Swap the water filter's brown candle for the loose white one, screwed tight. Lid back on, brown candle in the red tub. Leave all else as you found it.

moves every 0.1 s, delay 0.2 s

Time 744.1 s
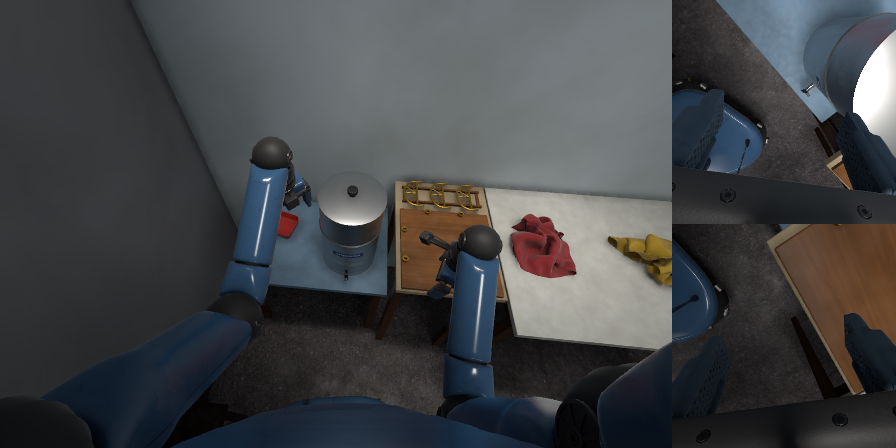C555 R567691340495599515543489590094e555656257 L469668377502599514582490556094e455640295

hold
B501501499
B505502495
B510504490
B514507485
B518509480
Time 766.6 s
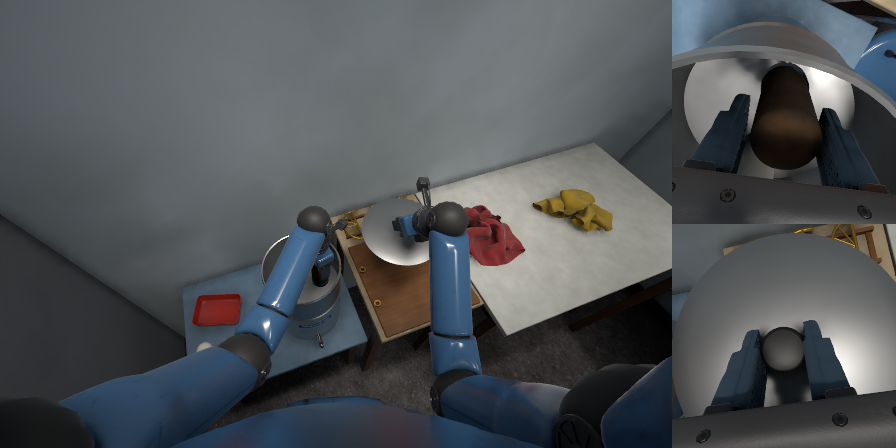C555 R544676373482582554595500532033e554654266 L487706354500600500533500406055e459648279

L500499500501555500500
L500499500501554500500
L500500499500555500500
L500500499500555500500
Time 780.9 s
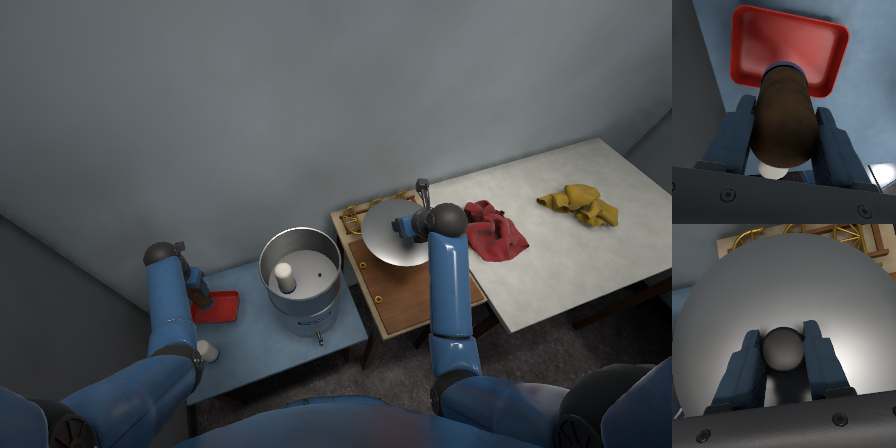C555 R544677373482582554595500532033e554656266 L394729343500600500600500504047e429650275

R501517499e500521500 L500517499e501521499
R500510499e500518502 L500510500e501519498
L500503500
R500499500
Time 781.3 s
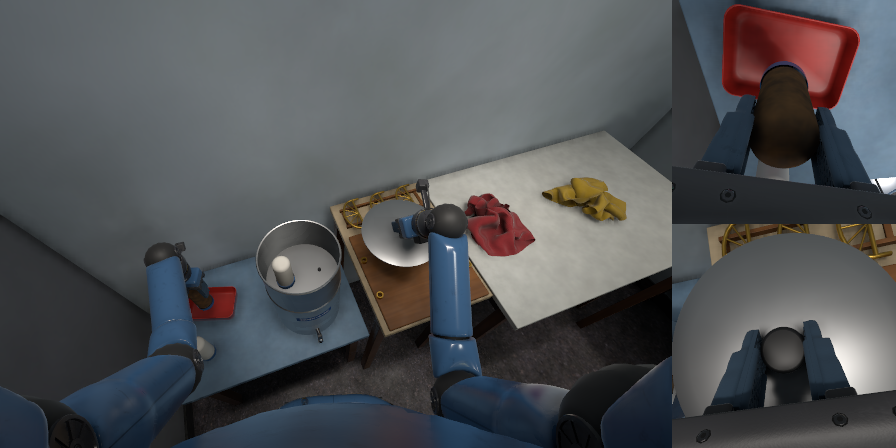C555 R544676373482582554595500532033e554654266 L393728343500600500600500504047e430649275

hold
hold
hold
L502506502
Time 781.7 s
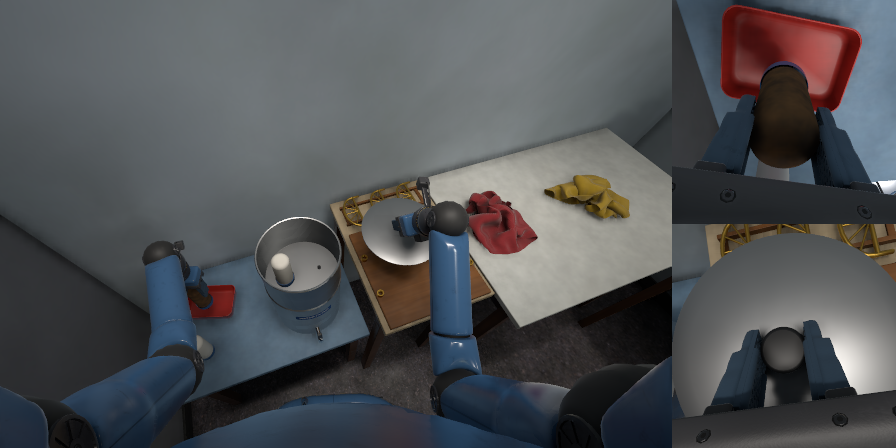C555 R544675373482582554595500532033e554654266 L393728343500600500600500504047e430649275

L503514504
L503521503
L502525502
L501523501
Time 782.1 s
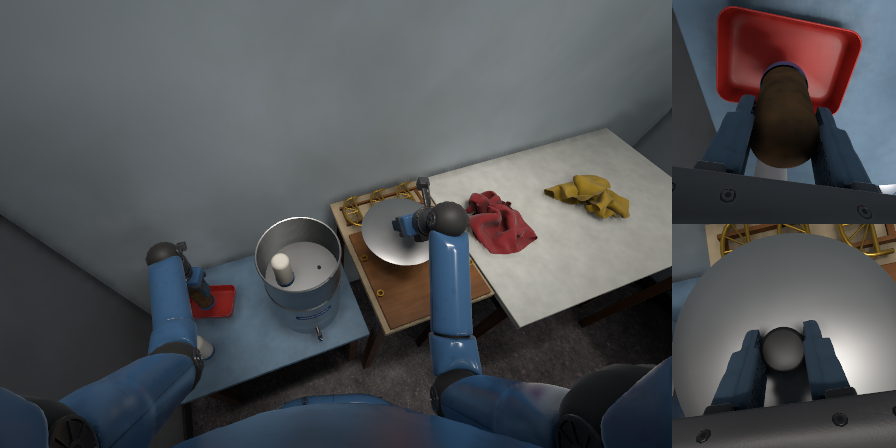C555 R544676373482582554595500532033e554654266 L394732344500600500600500505047e429648278

L500517501
L500512500
L500508499501500500519
L500504499
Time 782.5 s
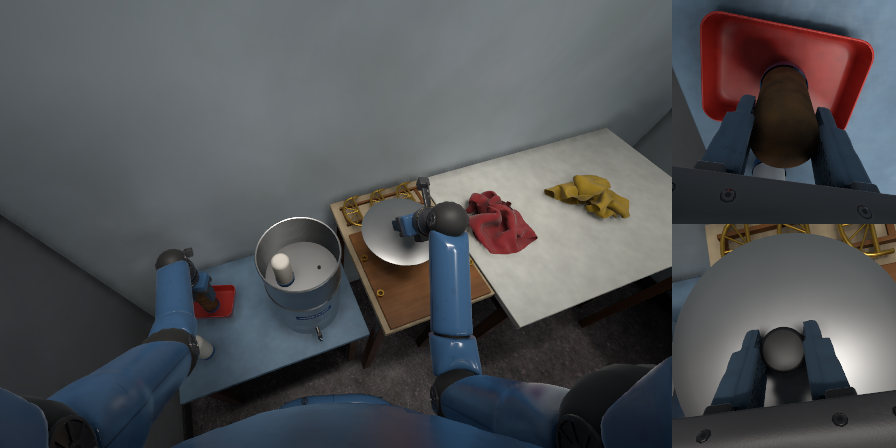C555 R544676373482582554595500532033e554654266 L395742345500600500600500504047e426645282

hold
hold
hold
hold
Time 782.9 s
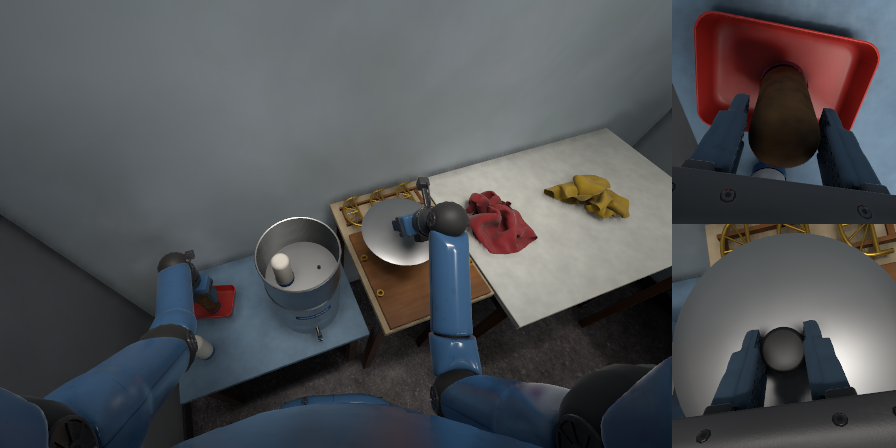C555 R544676374482582554595500532033e554654267 L394743345500600500600500505066e426645283

hold
hold
L500489500
L500478500
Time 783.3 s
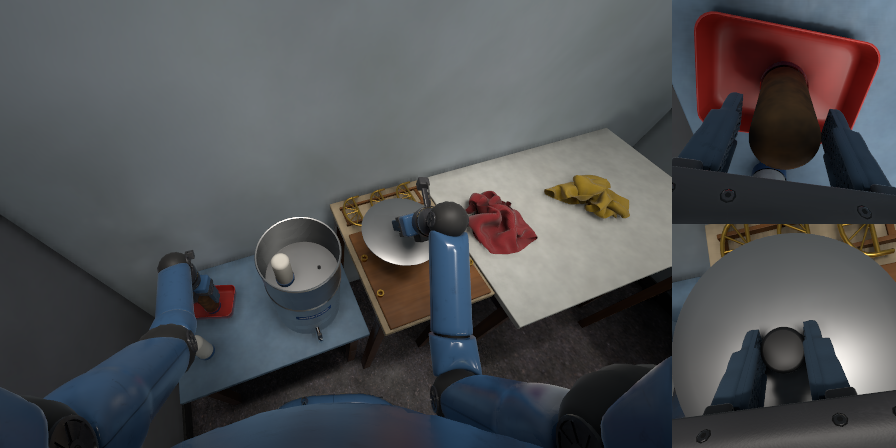C555 R544676373482582554595500532033e554654266 L394743345500600500600500505066e426645283

L501467497
L501461492500499500500
L502470477500496501500
L503484461501494501500
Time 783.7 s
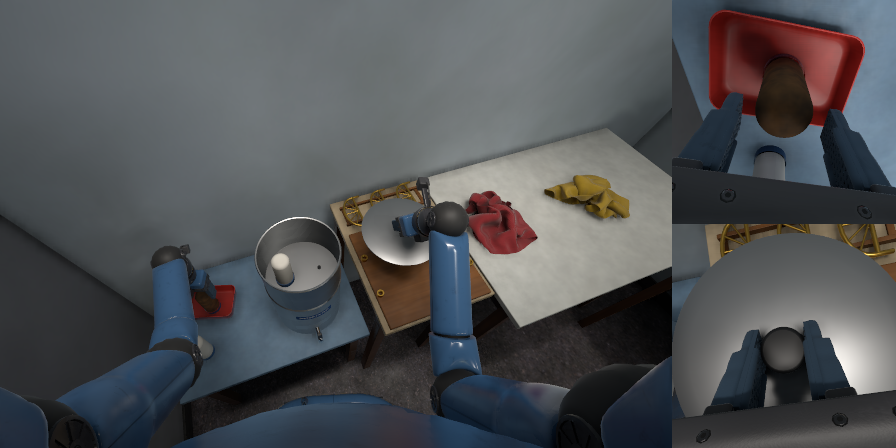C555 R544676373482582554595500532033e554654266 L395730343500600501600500505066e430649275

L504495451501492501500
L504502449501492501500
L504505450501492501500
L504505454501493501500
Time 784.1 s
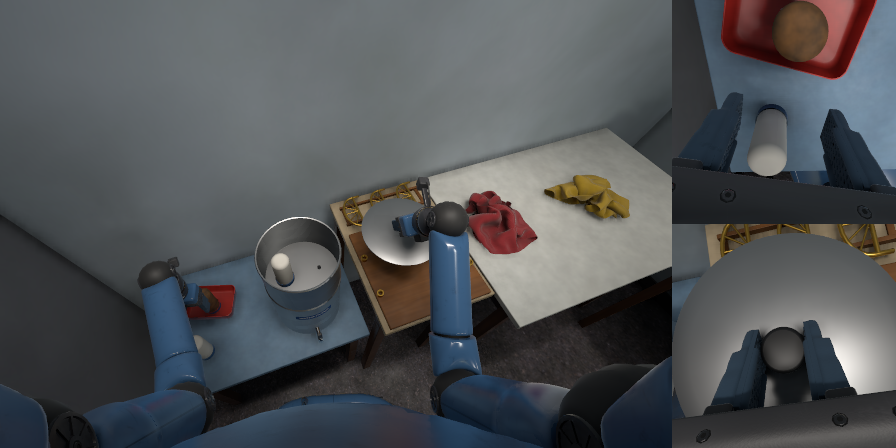C555 R544676374482582554595500532033e554654267 L396726324498600503599502516066e439655256

L503504464501494500500
L502503474501496500500
L501501486
L500500495500499500500
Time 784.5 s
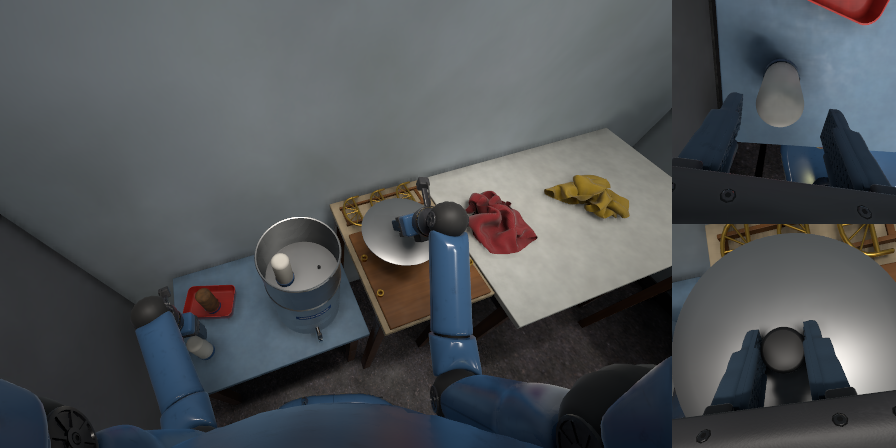C555 R544676374482582554595500532033e554654267 L398728308497600505597502525066e447656243

L500500500
hold
hold
hold
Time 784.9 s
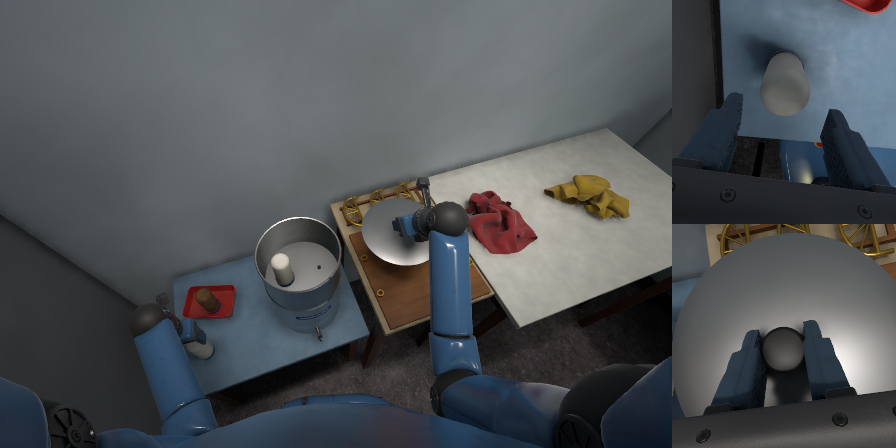C555 R544676373482582554595500532033e554654266 L398728307497600505597502525066e448656242

L499508501499497499500
L498518503497494498496
L498526504497493498500
L498530503498495499494
L499527501
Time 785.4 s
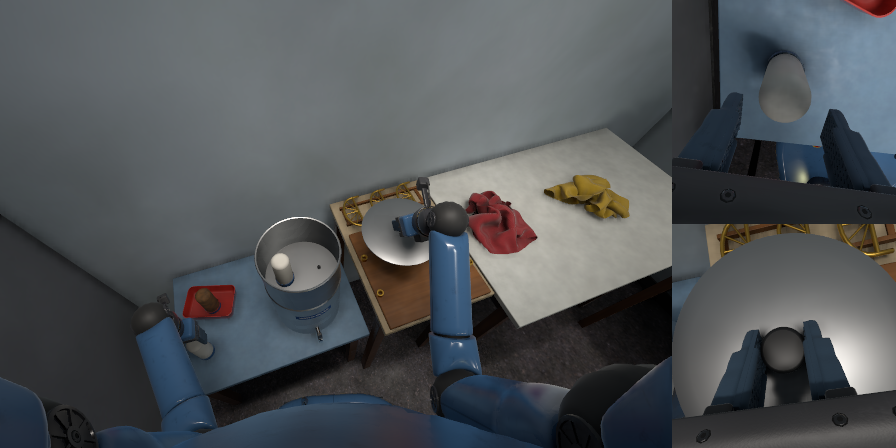C555 R544676374482582554595500532033e554654267 L397733308499600502595501531065e444656246

L500520500499499500500
L500510499
L500503499
hold
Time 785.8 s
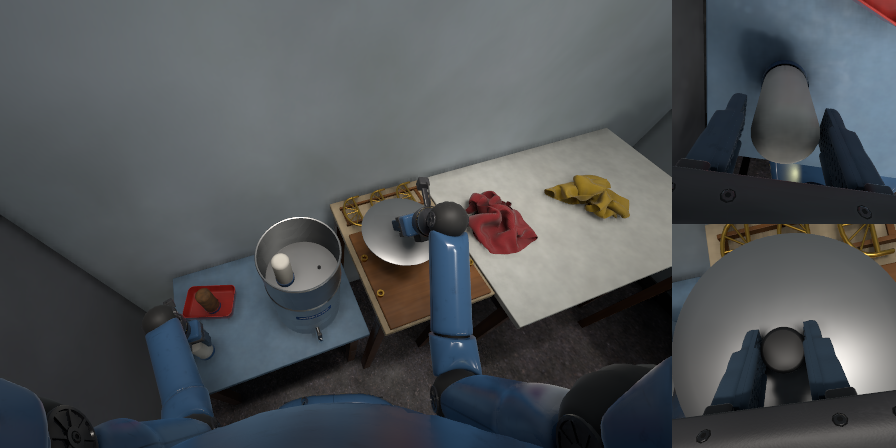C555 R544676373482582554595500532033e554654266 L397744308500600499594501534060e442656250

L500500500500500500477
L500499500
hold
hold
hold
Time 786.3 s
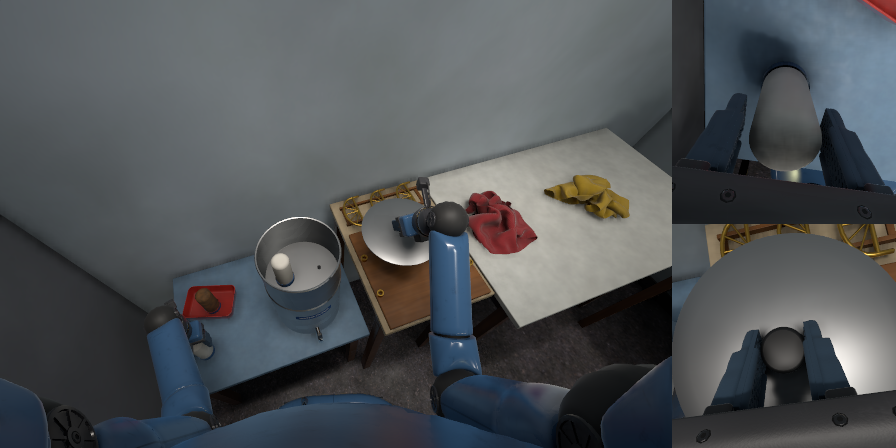C555 R544676373482582554595500532033e554654266 L397745308500600499594501534060e442656249

hold
hold
hold
R500497500 L500497500
R500490500e500491499 L500491500e500491500
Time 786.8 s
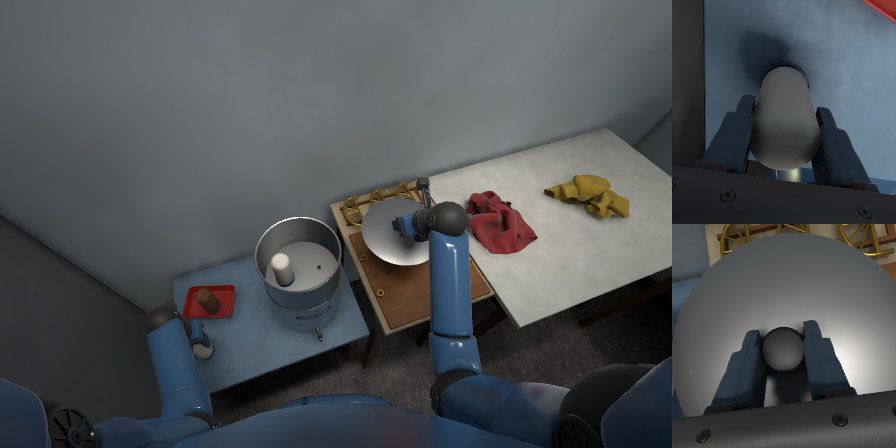C555 R544676373482582554595500532033e554654266 L397744308500600499594501534046e442656249

R500483499e500483499 L500484500e500483500
R500481499e500481498 L500482500e500480500
R500486499e500486499 L500485499e500485500
R500493499 L500492500e500493500
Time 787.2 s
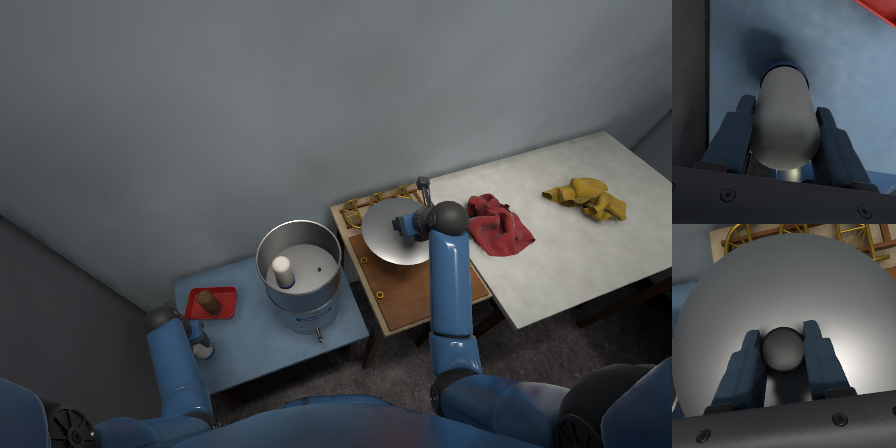C555 R544675373482582554595500532033e554654266 L397745308500600499594501534046e442656249

hold
L500499500
hold
hold
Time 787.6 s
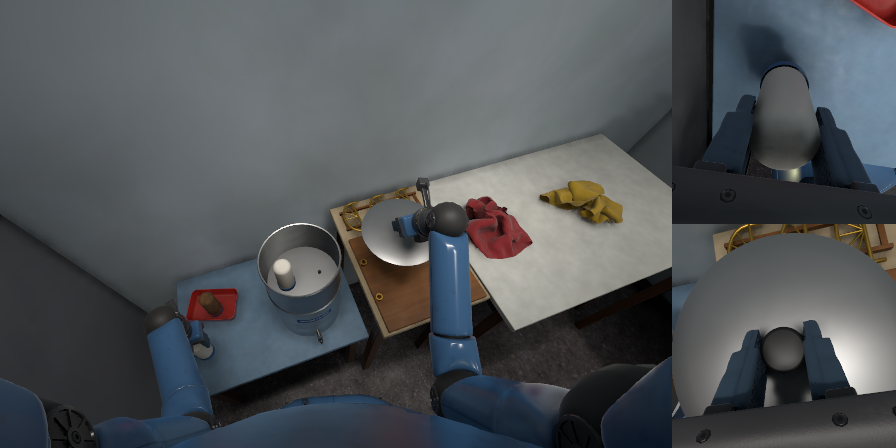C555 R544676373482582554595500532033e554654266 L397745308500600499594501534046e442656249

L501488501503500500500
L502475503506501501500
L507464507507503502500
L512457511508505502500
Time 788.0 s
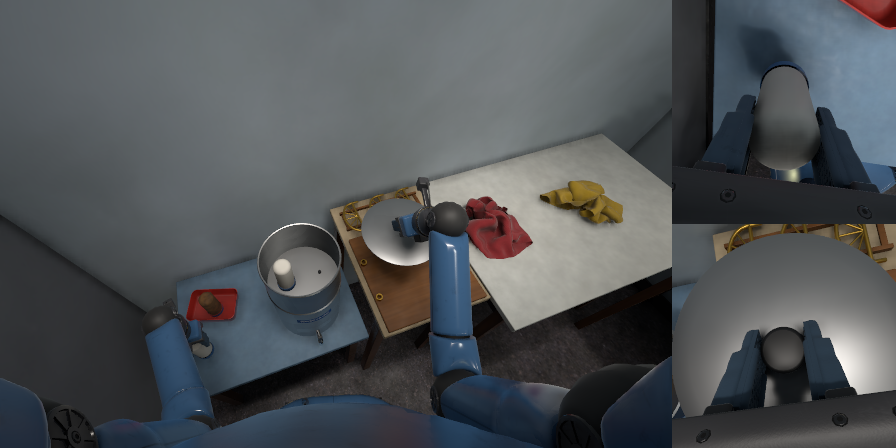C555 R544676373482582554595500532033e554654266 L398737309499600505594500533046e444656246

L516453514508506502500
L518451515508506502500
L518451515508506502500
L517451516508507502500
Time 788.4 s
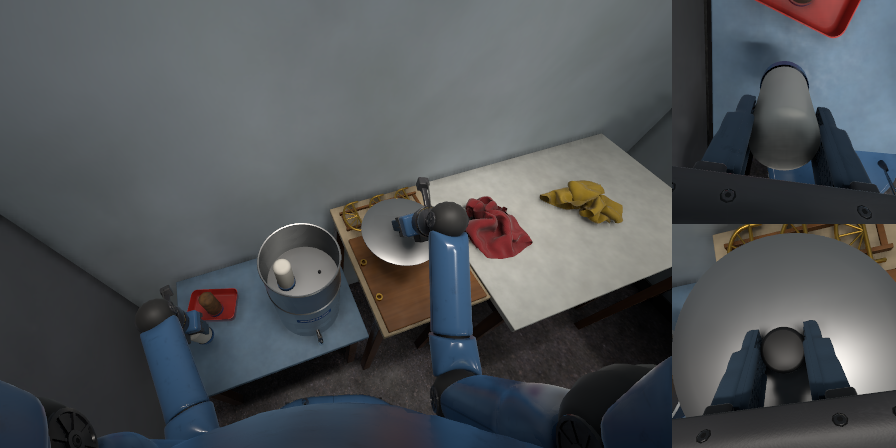C555 R544676373482582554595500532033e554654266 L405716316496598518597500525046e449656238

L517451516508507503500
L518450516508506503500
L518450515508506503500
L518450515508507503500
